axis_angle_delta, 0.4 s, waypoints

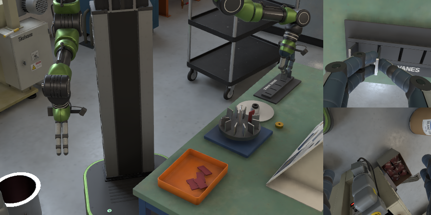R 397 -281 74, 27 -5 -96, 96 -9 27, 126, tips 0 -75 146, 12 74 147, -12 74 147. L 80 683 76, -6 7 -100, 63 -77 -9, 0, tips 0 8 145, 12 -7 146, -12 -7 146. Base. Camera 1739 -213 1084, -82 17 -55, 21 98 0

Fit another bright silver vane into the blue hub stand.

right position: 0.0 0.0 0.0; rotation: 0.99 0.05 -0.13 0.1; index: 0.0 0.0 0.0; middle: 0.0 0.0 0.0
left position: 4.8 -6.2 3.2; rotation: 0.83 -0.08 0.55 3.8; thumb: 0.0 -1.5 -0.7; index: 0.0 1.2 -0.5; middle: 0.0 1.2 -0.5
base: 0.0 0.0 0.0
